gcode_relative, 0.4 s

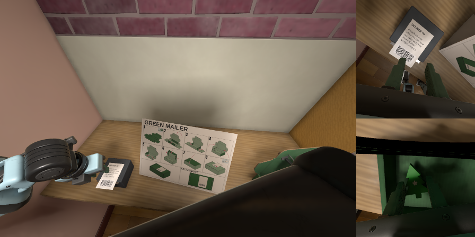R 167 -498 55, 13 1 -99, 6 -100 0, 37. L 393 193 188, 28 -7 -96, 0 -100 7, 36. Base. Camera 115 -26 634, 71 -23 -67, -30 -95 0

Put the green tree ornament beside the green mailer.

T1 G91 G1 X1.0 Y-0.1 Z-29.1 A0.0 B0.4 C0.0 S35.2
